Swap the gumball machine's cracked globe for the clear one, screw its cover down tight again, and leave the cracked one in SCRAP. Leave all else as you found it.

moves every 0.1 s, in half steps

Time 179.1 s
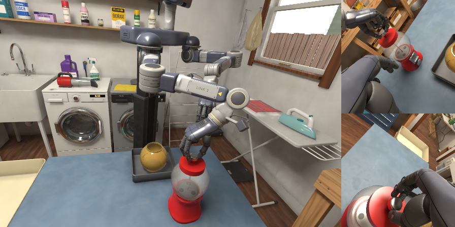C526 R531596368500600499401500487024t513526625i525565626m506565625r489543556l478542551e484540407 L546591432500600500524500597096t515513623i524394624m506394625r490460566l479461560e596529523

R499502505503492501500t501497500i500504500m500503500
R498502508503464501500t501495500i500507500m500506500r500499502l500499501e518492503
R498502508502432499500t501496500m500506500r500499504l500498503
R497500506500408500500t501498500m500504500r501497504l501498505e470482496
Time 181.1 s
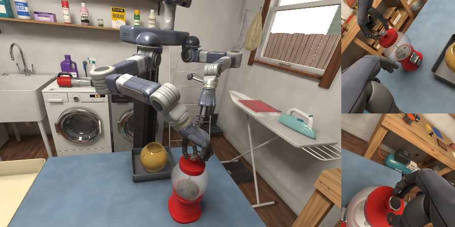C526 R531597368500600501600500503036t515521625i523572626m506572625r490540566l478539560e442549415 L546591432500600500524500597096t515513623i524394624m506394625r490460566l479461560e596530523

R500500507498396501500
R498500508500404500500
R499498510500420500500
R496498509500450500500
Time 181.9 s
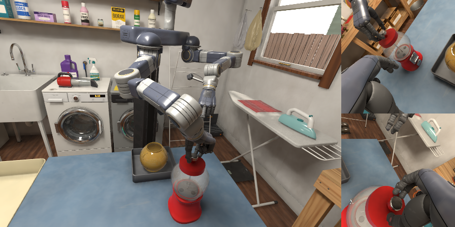C526 R531596368500600501568499573036t515521625i523572626m506572625r490540566l478539560e464547408 L546591432500600500524500597096t515513623i524394624m506394625r490460566l479461560e596530523

hold
hold
hold
hold
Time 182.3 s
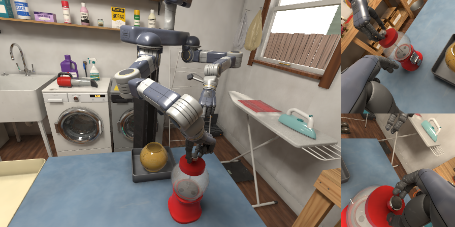C526 R531597368500600500568500573036t515521625i523572626m506572625r490540566l478539560e465547408 L546591432499600500524500597096t515513623i524394624m506394625r490460566l479461560e596530523

hold
hold
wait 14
R498500508500498500500t500502500i500497500m500499500
R498500508500496500500t500506500i500494500m500495500
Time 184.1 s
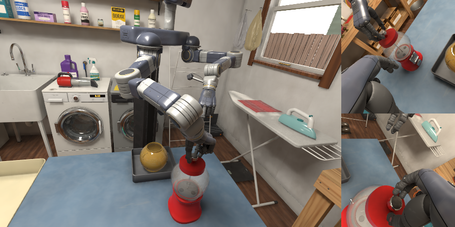C526 R531597368500600501567500574034t515522625i523571626m506572625r490540566l478539560e465547408 L546591432500600500524500597096t515513623i524394624m506394625r490460566l479461560e596530523

R498500508500496500500i500494500
R496500509500496500500t500505500i500494500m500495500
R497500511500496500500t500505500i500499500m500495500
R496500509500496500500t501500500i500499499m500495500
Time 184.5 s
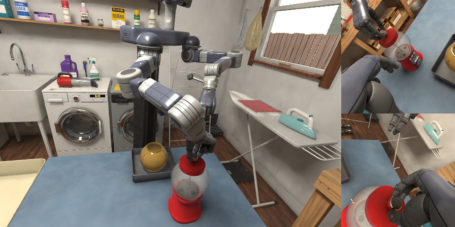C526 R531597368500600501565500576025t515527625i524567626m506566625r490540566l478539560e466547408 L546591432499600500524500597096t515513623i524394624m506394625r490460566l479461560e596530523

R496500509500496500500m500495500
R496502509500500500500t501508498i499492499m500497499l500500499
R497502506498526501500t501516496i499490498m500495497r500500497l501500497e514502501
R497502506498558501500t501518495i499490498m500495497
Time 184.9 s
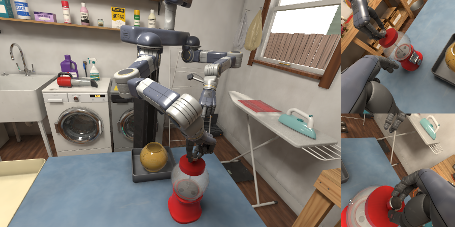C526 R531597368499600500574501567022t514528624i524565626m506564625r490540564l479539558e464547408 L546591432499600500524500597096t515513623i524394624m506394625r490460566l479461560e596530523

R496500505499586498500t502519494i499490497m500494497r500500497l501501497e443522514
R497500502499602498500t503520494i498489497m500493497r500500497l501501497
R499500503499602498500t504522493i498488496m500491496e446506519
R500500504499598498500t504521493r500500497l500500498
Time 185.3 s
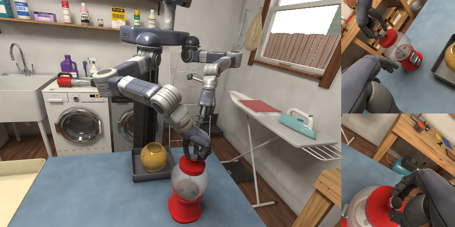C526 R531597368499600500600501500021t514529624i525565626m506564625r490540561l479540555e443551415 L545591432500600500524500597096t515513623i524394624m506394625r490460566l479461560e596530523

R500500504500590500500r500501497l500500498
R502500503500580500500l500500498e499466494
R502500503499576498500e515472487
R500500504499576498500t505522493m499493497r500501498l500501498
